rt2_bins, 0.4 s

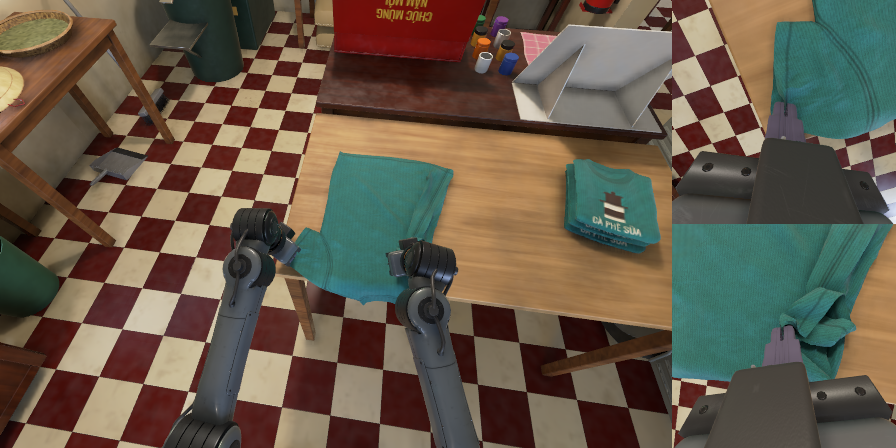R 581 -96 818, 47 11 -88, 32 -94 5, 2. L 562 174 798, 23 -13 -97, -49 -87 0, 2. Base. Head 8 58. Camera 228 10 1505, 53 7 -85, 14 -99 0

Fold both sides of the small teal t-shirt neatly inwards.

0 128 129 129 128 128 129 219 128 128 128 128 128 128 255 128 128 128 128 128
